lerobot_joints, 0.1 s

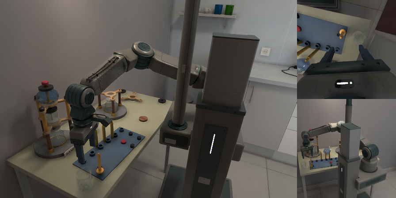R joints -99 69 72 79 -66 78 75, -364 433 126, 1 0 -100, -99 -12 -1, 79. Torso joints 396. Base. Camera -848 70 622, 86 25 -44, 30 -95 4
{"j1.pos": -98.6, "j2.pos": 69.3, "j3.pos": 71.8, "j4.pos": 79.4, "j5.pos": -65.6, "j6.pos": 77.5, "j7.pos": 74.8, "grip.pos": 72, "t1.pos": 396.4, "forward.pos": 0.0, "left.pos": 0.0, "turn_left.pos": 0.0}

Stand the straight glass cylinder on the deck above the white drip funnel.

{"j1.pos": -104.2, "j2.pos": 72.0, "j3.pos": 71.4, "j4.pos": 74.1, "j5.pos": -67.2, "j6.pos": 77.7, "j7.pos": 71.4, "grip.pos": 72, "t1.pos": 395.8, "forward.pos": -0.1, "left.pos": 0.0, "turn_left.pos": 0.0}
